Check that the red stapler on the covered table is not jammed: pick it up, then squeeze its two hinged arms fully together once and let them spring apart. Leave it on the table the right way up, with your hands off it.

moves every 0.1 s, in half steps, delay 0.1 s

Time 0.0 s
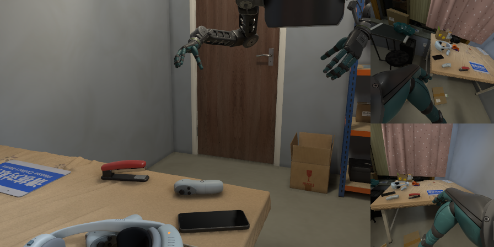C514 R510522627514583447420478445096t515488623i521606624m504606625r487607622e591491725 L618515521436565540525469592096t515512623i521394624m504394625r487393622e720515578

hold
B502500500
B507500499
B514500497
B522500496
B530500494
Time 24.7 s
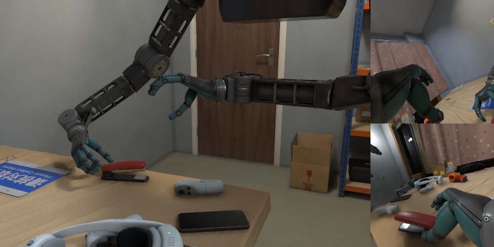C514 R437579487575562476482484403067t515506624i521588626m504588625r487588622e473511551 L488534466420557484555582518074t515498624i521409625m504408625r488408621e614520424

R442412511
R445422508
R455438508
R472464505
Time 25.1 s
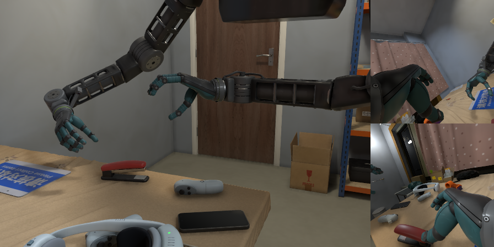C514 R426564489575562476482484403067t515506624i521588626m504588625r487588622e468506555 L488534466420557484555582518074t515498624i521409625m504408625r488408621e614520424

R488484504
hold
hold
hold
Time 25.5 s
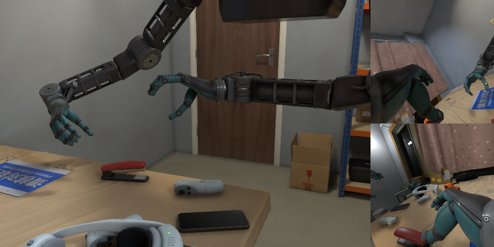C514 R425562489575562476482484403067t515506624i521588626m504588625r487588622e467505555 L488534466420557484555582518074t515498624i521409625m504408625r488408621e614520424

hold
hold
hold
hold
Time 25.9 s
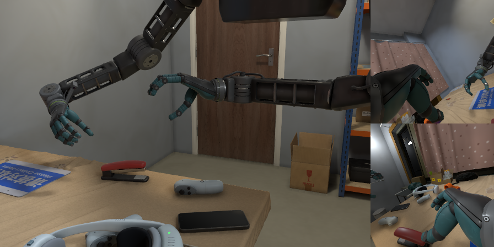C514 R425562489575562476482484403067t515506624i521588626m504588625r487588622e467505555 L488534466420557484555582518074t515498624i521409625m504408625r488408621e614520424

hold
hold
hold
hold
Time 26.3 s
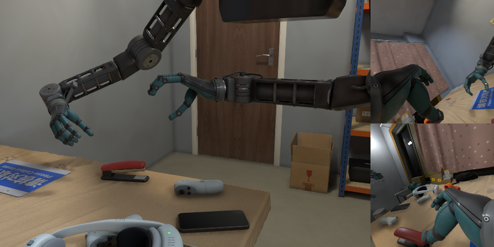C514 R425562489575562476482484403067t515506624i521588626m504588625r487588622e467505555 L488534466420557484555582518074t515498624i521409625m504408625r488408621e614520424

done
